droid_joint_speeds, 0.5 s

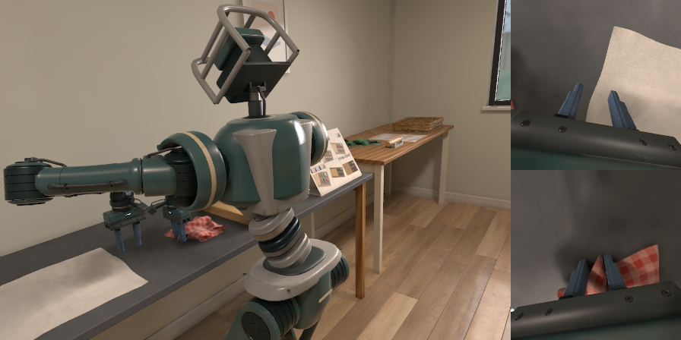R joints 75 8 -96 85 -105 81 -11, 425 35 818, 0 0 -100, 100 0 0, 28. L joints 98 57 -112 119 -94 75 62, 387 236 885, 0 1 -100, 0 100 1, 43. Torso joints 382. Base. Camera -569 630 1336, 68 -69 -25, -73 -68 -8

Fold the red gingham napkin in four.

[0.00, -0.01, 0.00, -0.03, 0.01, 0.00, -0.02, 0.95, 0.00, 0.00, 0.00, 0.00, 0.00, 0.00, 0.00, 0.61, 0.000, 0.000, 0.000, 0.000]
